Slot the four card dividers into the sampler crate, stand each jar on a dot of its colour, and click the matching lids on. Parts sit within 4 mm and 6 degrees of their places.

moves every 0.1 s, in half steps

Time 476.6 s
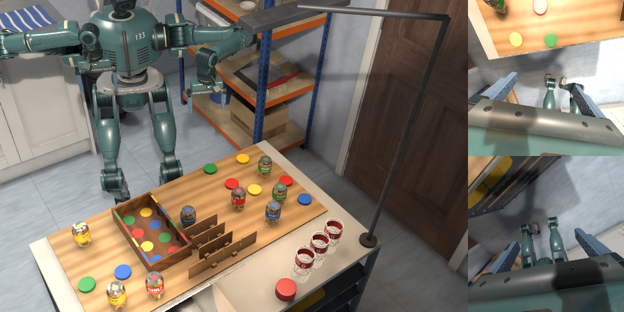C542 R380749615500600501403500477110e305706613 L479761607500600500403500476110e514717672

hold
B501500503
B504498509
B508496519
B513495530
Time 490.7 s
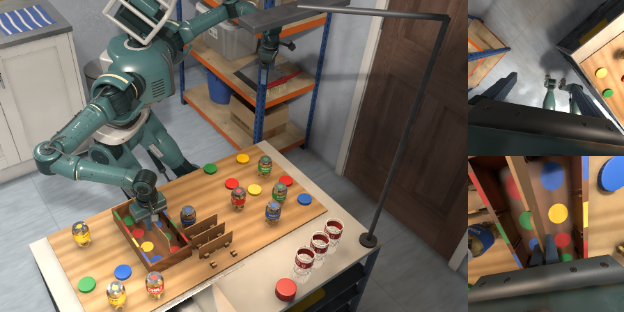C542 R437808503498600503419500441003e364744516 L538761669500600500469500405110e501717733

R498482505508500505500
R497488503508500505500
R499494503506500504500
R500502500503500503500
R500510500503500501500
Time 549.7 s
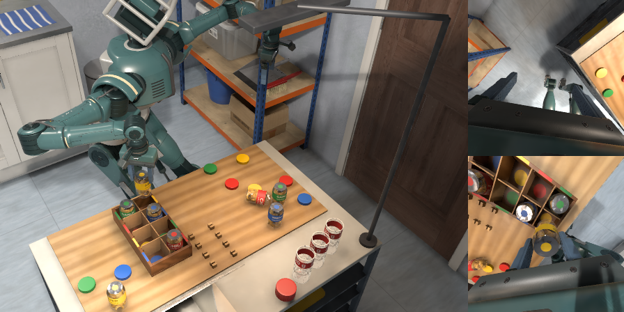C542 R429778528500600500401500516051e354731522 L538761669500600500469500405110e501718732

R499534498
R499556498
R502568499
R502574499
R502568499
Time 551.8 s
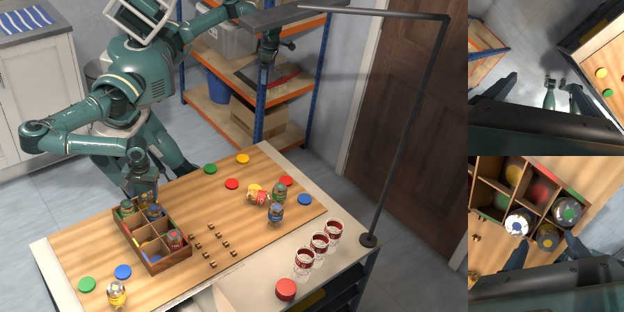C542 R429794524500600500401500516072e354730523 L538761669500600500469500405110e501718733

R491472399500504500500
R489488381500504500500e507504495
R489492374500504500500e518512485
R491492374500506500500
R489492376498506501500
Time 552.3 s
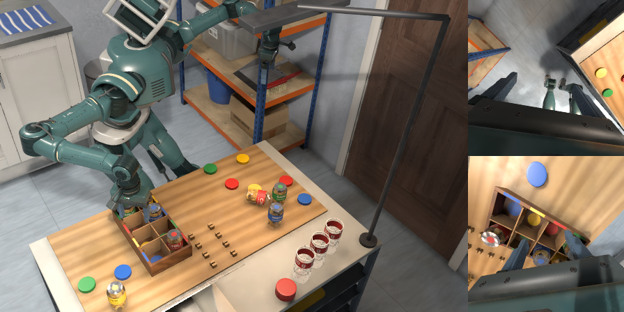C542 R426789494501600501402500521072e356731521 L538761669500600500468500405110e501717733

R489494376498506501500
R491492374
R490494372498504501500
R491494374498506501500
R491494380498506501500
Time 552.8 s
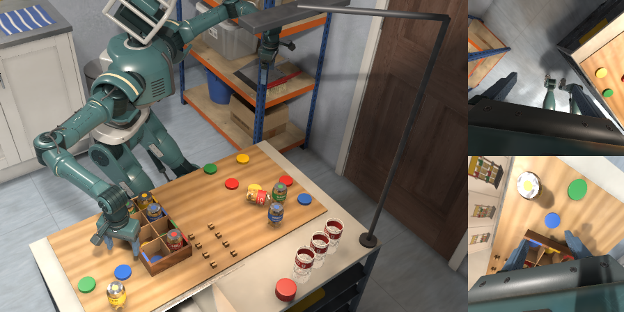C542 R424787461500600501403500525072e370734513 L538761669500600500469500405110e501717733

R491496393498504501500
R494498407498504501500
R495502421
R497510437498502501500
R498518458
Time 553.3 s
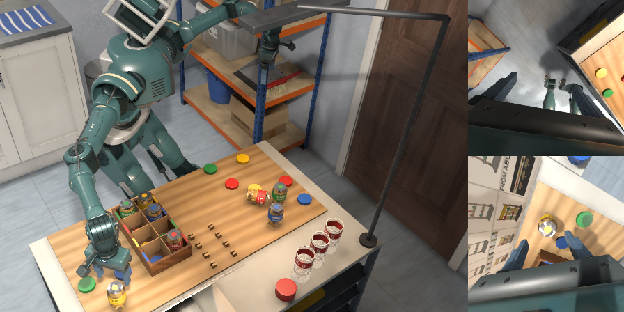C542 R422787438501600501404501528072e394738507 L538761669500600500469500405110e501717733

R501522478
R501518491
hold
hold
hold
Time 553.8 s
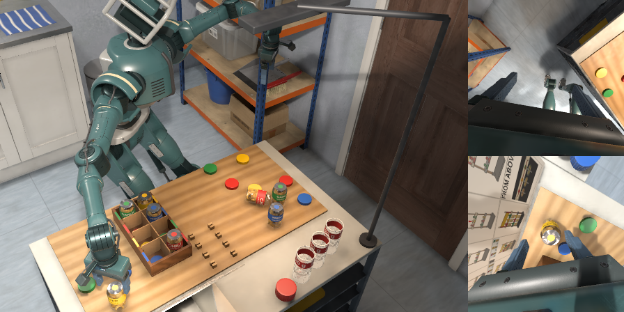C542 R422791435500600500404500528072e399739507 L538761669500600500469500405110e501717733

R499502503
R497516514
R492530526
R493544522
R499552509
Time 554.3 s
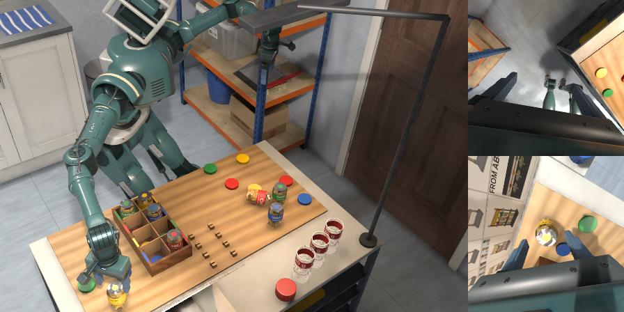C542 R421797439500600500404500528072e390740507 L538761669500600500468500405110e501717733

R503546501
R502532499500500500477
R498514501
hold
hold
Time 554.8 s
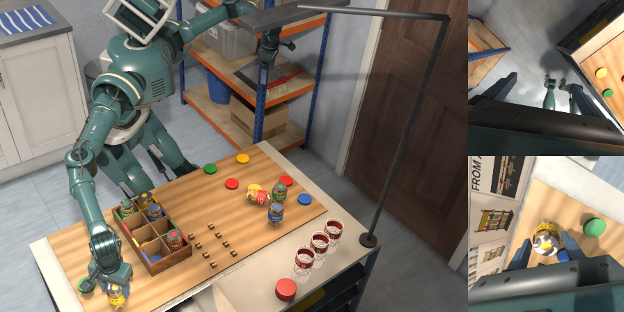C542 R421804439500600500404500528054e390742507 L538761669500600500469500405110e501717733

hold
hold
R500496500
R500480500
R502462506
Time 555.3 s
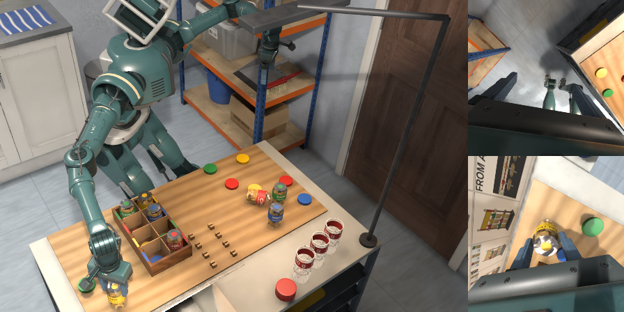C542 R421801439500600500404500528051e390742507 L538761669500600500469500405110e501717733

R510442533500498500500
R519432563500496500500
R523438594500494500500e420472520
R529452611500492500500e423478523
R533460620502490499500
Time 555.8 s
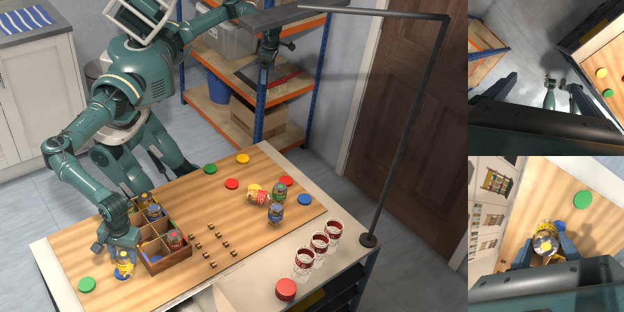C542 R427787460500600499403501524051e374735512 L538761669500600500469500405110e501718733

R534460624502490499500
R533462620503492501500
R532466612503492501500
R526482595502494499500
R519500572502496499500
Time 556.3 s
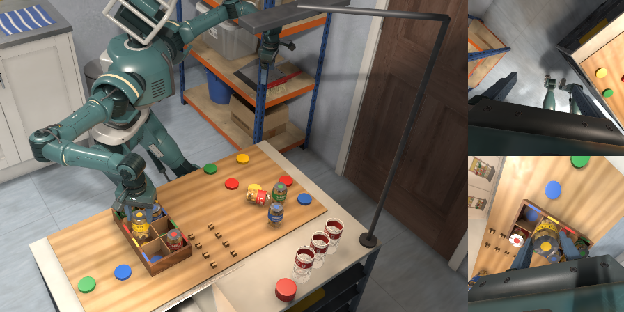C542 R434779488500600499401500517051e365732516 L538761669500600500469500405110e501718732

R512516540
R506522517502498499500
R501518504
R500508500
hold
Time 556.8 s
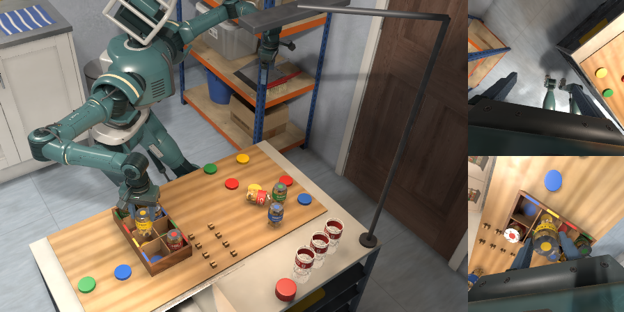C542 R435783491500600500401500516051e364731516 L538761669500600500468500405110e501718733

hold
hold
R500520500
R499540498
R499560498
R499570498
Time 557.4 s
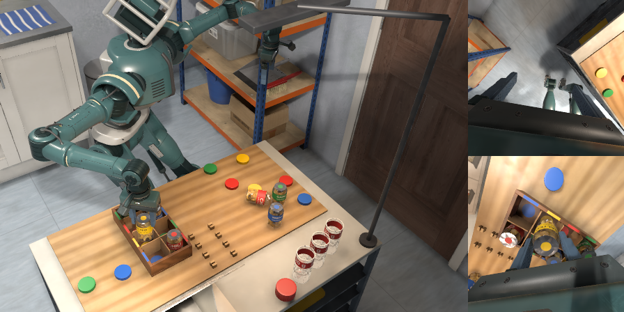C542 R435790491500600500401500516051e364731516 L538761669500600500469500405110e501718733

R500562500
R500546500
R500530500
R502520499
R500510500
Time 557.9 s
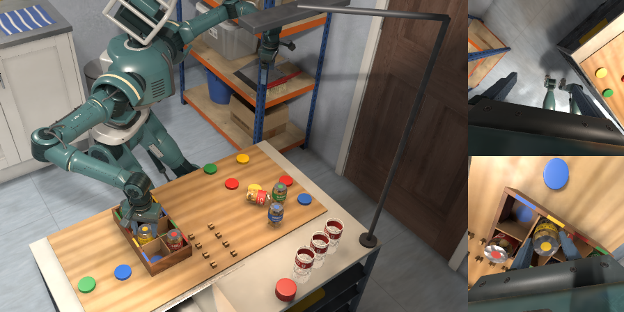C542 R435802491500600500401500516051e365731516 L538761669500600500469500405110e501718733

hold
hold
R500502500500500500511
hold
hold
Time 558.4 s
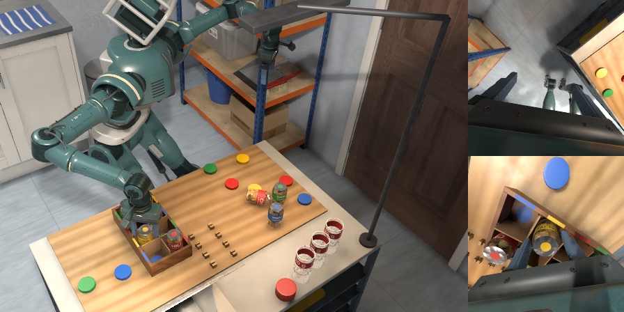C542 R435802491501600500401501516062e365731516 L538761669500600500469500405110e501718733

hold
R500490500e498506501
R500476500e498508501
R500460500
R498446501
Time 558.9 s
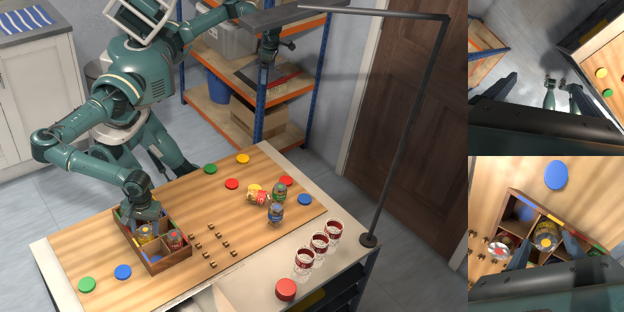C542 R435798491501600500401501516062e364732516 L538761669500600500469500405110e501718732

R498448501
R500462500
R500480500
R500492500
hold
